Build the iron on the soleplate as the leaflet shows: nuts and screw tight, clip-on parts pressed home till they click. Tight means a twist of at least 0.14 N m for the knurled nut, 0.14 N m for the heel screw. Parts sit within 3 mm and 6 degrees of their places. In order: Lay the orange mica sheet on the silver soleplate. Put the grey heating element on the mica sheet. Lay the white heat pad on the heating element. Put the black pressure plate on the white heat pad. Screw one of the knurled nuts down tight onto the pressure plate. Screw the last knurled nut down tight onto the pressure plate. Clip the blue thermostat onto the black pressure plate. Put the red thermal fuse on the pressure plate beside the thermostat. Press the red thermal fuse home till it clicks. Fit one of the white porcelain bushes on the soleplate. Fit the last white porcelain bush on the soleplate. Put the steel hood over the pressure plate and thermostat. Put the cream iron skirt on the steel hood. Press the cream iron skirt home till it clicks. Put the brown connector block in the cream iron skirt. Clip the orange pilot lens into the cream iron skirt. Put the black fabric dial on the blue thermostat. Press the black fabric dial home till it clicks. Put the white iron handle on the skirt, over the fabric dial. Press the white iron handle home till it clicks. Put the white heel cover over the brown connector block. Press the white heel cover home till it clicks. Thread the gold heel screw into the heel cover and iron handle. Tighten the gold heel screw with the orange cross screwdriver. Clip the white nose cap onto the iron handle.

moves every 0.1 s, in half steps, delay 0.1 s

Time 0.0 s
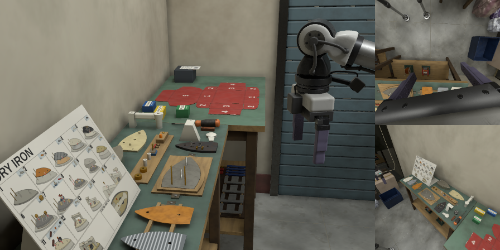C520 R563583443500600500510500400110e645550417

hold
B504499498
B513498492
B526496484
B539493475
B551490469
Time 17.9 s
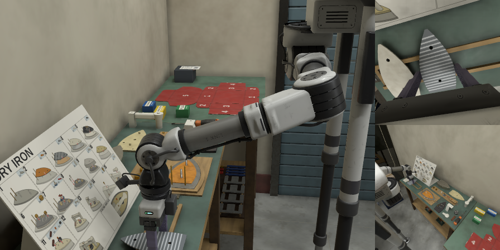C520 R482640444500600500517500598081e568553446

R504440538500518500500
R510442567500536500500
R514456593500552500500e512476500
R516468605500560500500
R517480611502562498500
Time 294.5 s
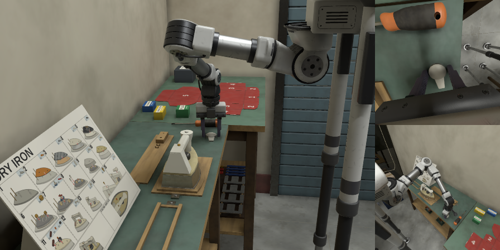C520 R520642609501600500600499497041e496536536

hold
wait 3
R499478496
R496454487
R492436463500502500500
R487434437500504500500e515474408
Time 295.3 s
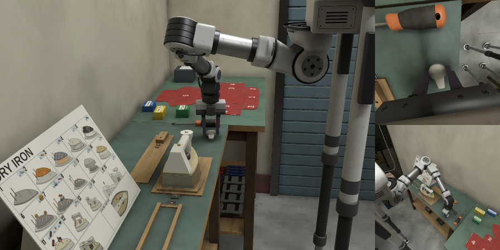C520 R520638608501600500600499497040e497533533

R481438416500506500500e520486381
R477446404500508498500e528504367
R477450401498508498500e539496372
R477452401498508500500e548504376
R476452399498506500500e558506376
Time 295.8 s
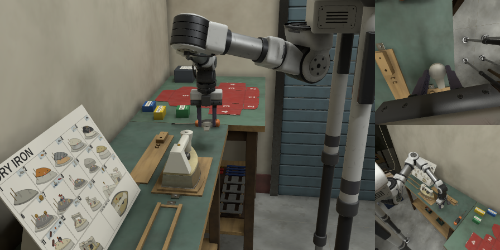C520 R515622587501600500600499492040e503529504

R476454399500506500500
R477454401500506498500
R479454400498506498500
R479454404498506500500e585490418
R478460410500506500500e579524419
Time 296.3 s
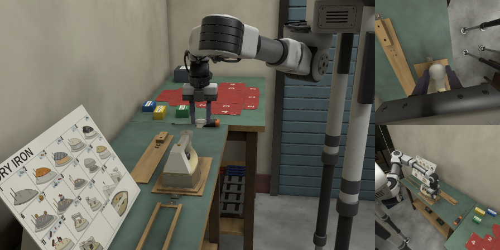C520 R509610562501600500599499486040e522526476

R483478424500506500500e564538434
R486500440
R492514465498502500500
R498520486
R500514500
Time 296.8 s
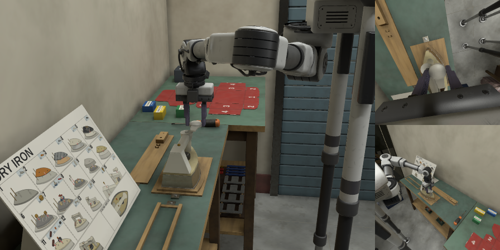C520 R505606544501600500598499482040e537532461

hold
hold
R500500500
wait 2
R490502502
R480504501
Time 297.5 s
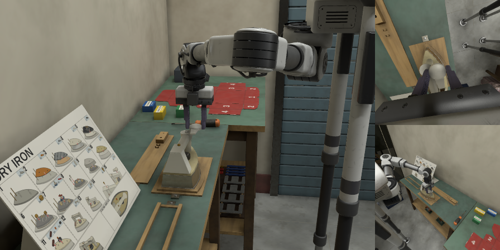C520 R505608544501600500598499482040e537532461

R474506502
R474506504
R476506504
R480506503
R486508500
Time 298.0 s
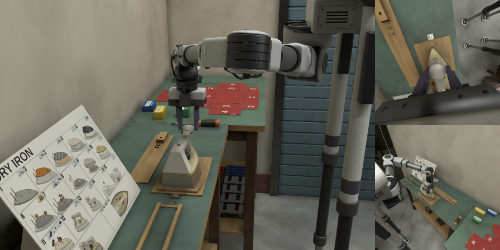C520 R499609545501600500598499482040e533533463

R494508501
R500510500
R500512498
R499514496
R499520496500500500500
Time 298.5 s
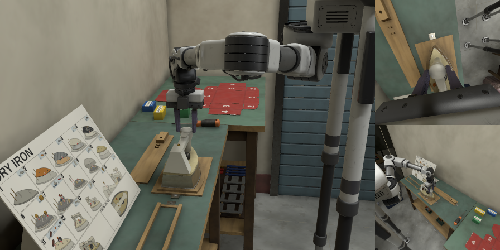C520 R498611545501600500598499482040e532535464

hold
hold
R499510496
R500502498
R500502500
hold
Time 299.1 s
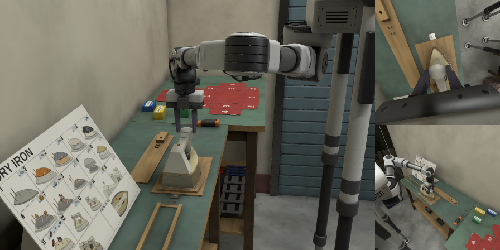C520 R498611545501600500598499482040e532535464

hold
R500500498500500500510
R500500498500500500509
hold
hold
hold
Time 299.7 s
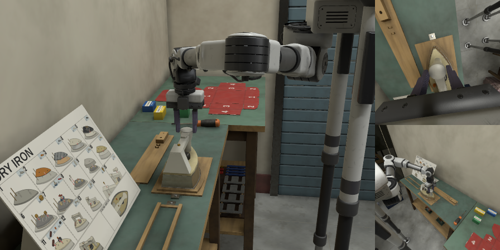C520 R498611545501600500598499482049e533535463

hold
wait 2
R500476502
R501450506
R500426522
R501416540500500500521
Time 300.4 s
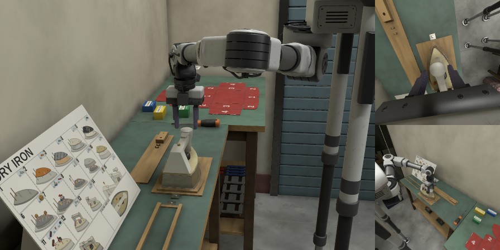C520 R498606545501600500598499482049e533532464

R503418562
R504432572e452482549
R503452564e449510543
R502470546e461512533
R500484524
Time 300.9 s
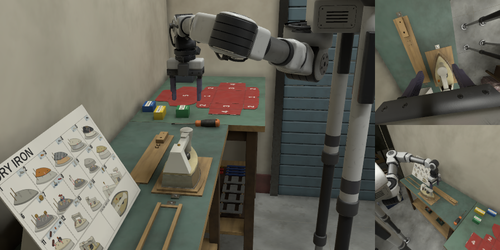C520 R498588560500600500598500482070e525526473

hold
hold
hold
hold
hold
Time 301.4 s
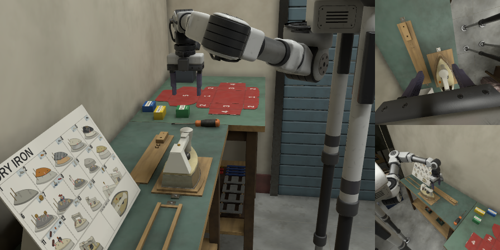C520 R498586563501600500598499482070e522526476

hold
hold
hold
hold
hold
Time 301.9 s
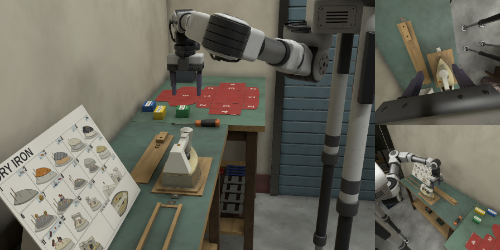C520 R498586563501600500598499482070e522526476

done
